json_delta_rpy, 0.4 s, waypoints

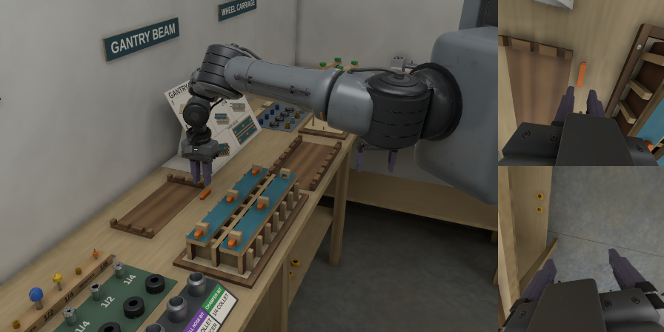R 533 -197 854, 0 0 -100, -43 -90 0, 94. L 610 379 917, 0 -1 -100, -75 -66 1, 25. Base. Camera -483 755 1551, 80 -39 -46, -44 -90 -1

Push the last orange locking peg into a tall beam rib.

{"right": {"position": {"x": 0.1, "y": 0.8, "z": 0.0}, "rotation": {"roll": 0.1, "pitch": 0.0, "yaw": 0.0}}, "left": {"position": {"x": 0.4, "y": 2.8, "z": -51.6}, "rotation": {"roll": 0.4, "pitch": -0.2, "yaw": 0.0}}}
